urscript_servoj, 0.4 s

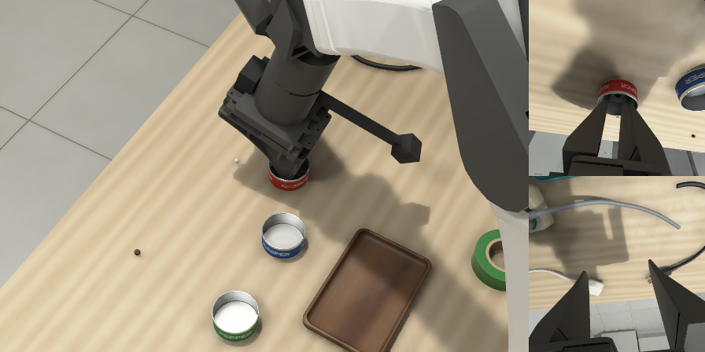R joints 1 22 78 79 89 -3, 394 -294 122, 3 2 -100, -7 100 2, 75. L joints 30 25 98 42 99 30, 401 106 15, 29 0 -96, -1 100 0, 17. Camera 178 572 691, 29 -52 -80, -87 -49 1
servoj([0.0132, 0.3847, 1.3560, 1.3730, 1.5475, -0.0548]) # right
rq_move(0) # right
servoj([0.5257, 0.4288, 1.7174, 0.7416, 1.7197, 0.5155]) # left
rq_move(197) # left

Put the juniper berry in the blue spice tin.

servoj([0.5252, 0.4286, 1.7163, 0.7431, 1.7188, 0.5157]) # left
rq_move(239) # left
